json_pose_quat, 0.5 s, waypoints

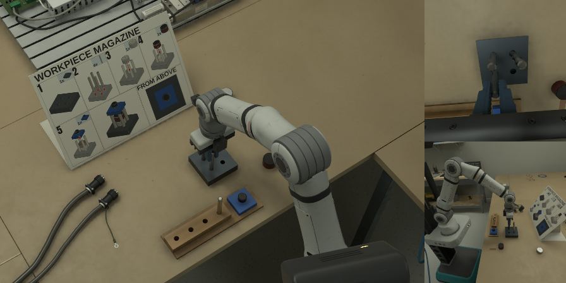R 575 58 97, 0 0 -100, 14 -99 0, 11. Camera -321 535 1702, 49 -26 -84, -44 -90 2
{"arm": {"position": [0.575, 0.058, 0.097], "rotation": [0.001, -0.997, -0.072, 0.001], "gripper": 0.011}}

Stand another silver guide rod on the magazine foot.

{"arm": {"position": [0.575, 0.058, 0.090], "gripper": 0.022}}
